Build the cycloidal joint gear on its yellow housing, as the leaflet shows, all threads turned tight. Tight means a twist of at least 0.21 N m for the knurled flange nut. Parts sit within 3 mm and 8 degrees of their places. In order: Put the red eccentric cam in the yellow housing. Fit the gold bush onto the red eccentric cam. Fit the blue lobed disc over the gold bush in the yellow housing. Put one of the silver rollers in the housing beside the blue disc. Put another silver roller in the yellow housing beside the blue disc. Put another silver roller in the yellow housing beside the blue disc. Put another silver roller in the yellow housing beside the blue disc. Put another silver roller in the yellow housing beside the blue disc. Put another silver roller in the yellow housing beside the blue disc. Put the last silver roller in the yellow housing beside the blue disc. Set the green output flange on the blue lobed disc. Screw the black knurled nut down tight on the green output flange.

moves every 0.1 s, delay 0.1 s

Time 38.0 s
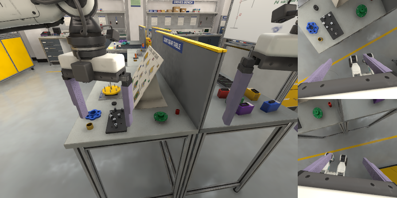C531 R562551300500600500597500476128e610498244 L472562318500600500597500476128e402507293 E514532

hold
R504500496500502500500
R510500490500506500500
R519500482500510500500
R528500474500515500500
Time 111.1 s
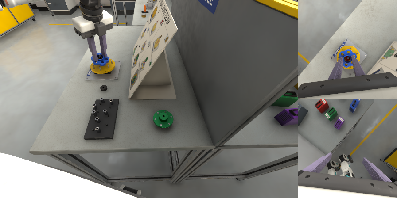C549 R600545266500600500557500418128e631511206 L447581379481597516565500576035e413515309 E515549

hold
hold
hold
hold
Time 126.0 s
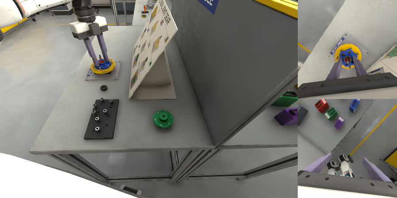C549 R600545265500600500557500418128e631511206 L447587379504600493565502576043e418522313 E515549

L501464495501500500500e500480495
L503468485
L507483469501500501500
L509495457501500501500
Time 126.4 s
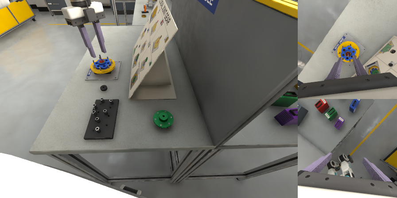C549 R600545266500600500557500418128e631511206 L448574375504600495565502576043e412515309 E515549

L510499450501500501500
L512500447501500501500
L513500445501500501500
L512501445501500501500
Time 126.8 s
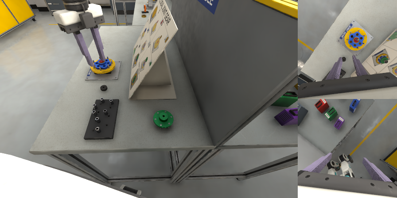C549 R600545265500600500557500418128e631511206 L453574353501600498565501576043e397514300 E515549

L512503446e482498484
L511508451500500500500
L509519462500500500500
L506528475
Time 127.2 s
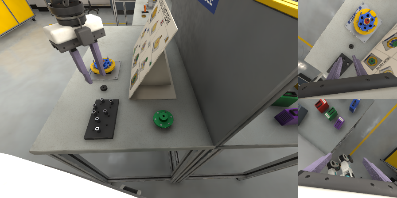C549 R600545266500600500557500418128e631511206 L457576331500600501565499576043e391515295 E515549

L503529488499500500500
L501522496
L500512499
hold
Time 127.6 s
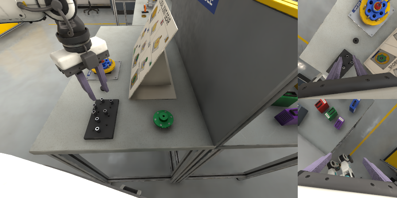C549 R600545265500600500557500418128e631511206 L459587326500600500565500576043e390518295 E515549

hold
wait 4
L500500500500500500478
hold
hold
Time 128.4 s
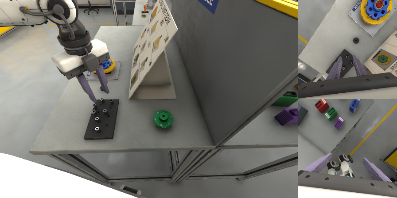C549 R600545265500600500557500418128e631511206 L459587326500600500565500576036e390518295 E515549

hold
hold
hold
L500502501
L500508501
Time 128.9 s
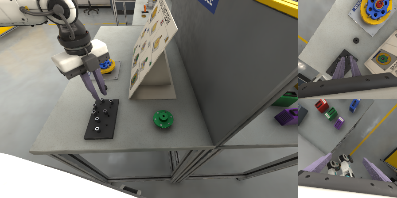C549 R600545266500600500557500418128e631511206 L459587326500600500565500576021e390518295 E515549

L499513501
L499514501
L500512501
hold
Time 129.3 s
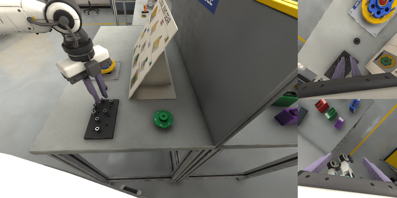C549 R600545265500600500557500418128e631511206 L458593326500600500565500576021e390520296 E515549

hold
L500500499
hold
hold
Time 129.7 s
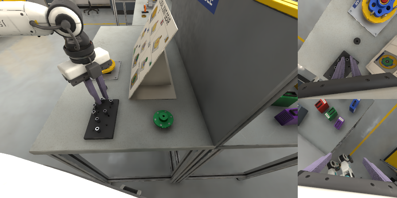C549 R600545265500600500557500418128e631511206 L458593326500600500565500576021e390520296 E515549

L500500501500500500480
hold
L500500500
hold
hold
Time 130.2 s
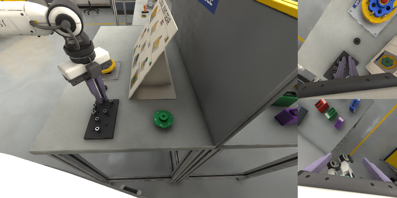C549 R600545265500600500557500418128e631511206 L458593326500600500565500576011e390520296 E515549

L500494500
L500485500e501492498
L500474501
L499465502
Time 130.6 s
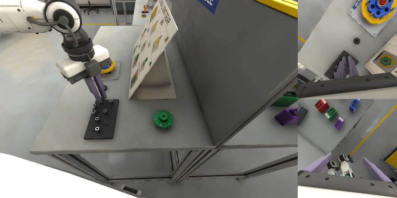C549 R600545265500600500557500418128e631511206 L458589326500600500565500576011e390518295 E515549

L496462509
L492463520
L488472532
L484485542e509494506
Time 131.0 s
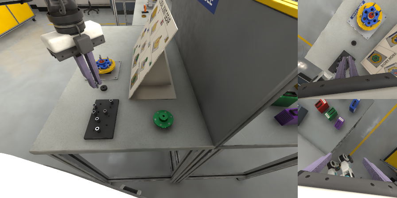C549 R600545266500600500557500418128e631511206 L456574331501600500565500576011e391515295 E515549

L480495548e511496508
L479498551
L479500551
L480501552
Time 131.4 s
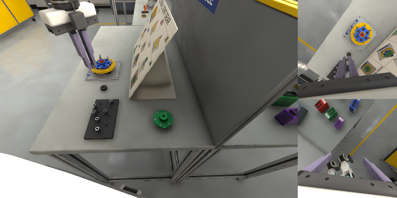C549 R600545265500600500557500418128e631511206 L448570353501600499565500576011e398513300 E515549

L480502552
L480502551
L482510544
L486522533
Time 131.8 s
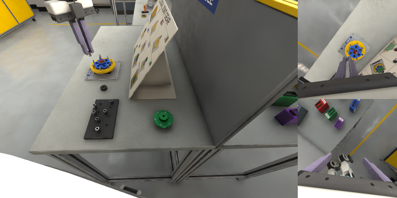C549 R600545265500600500557500418128e631511206 L439571375501600499565500576011e410515309 E515549

L492527520
L497525509
L499516503
hold
